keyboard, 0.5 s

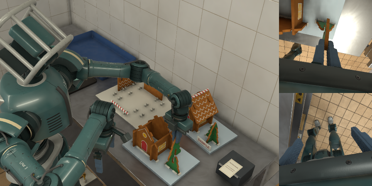R -97 891 796, 0 100 0, -26 0 -97, 110. L 175 995 990, -1 100 -1, 68 0 -73, 8. Base. Camera 2061, 1 61 79, 100 -2 0

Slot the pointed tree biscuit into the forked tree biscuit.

L> f31
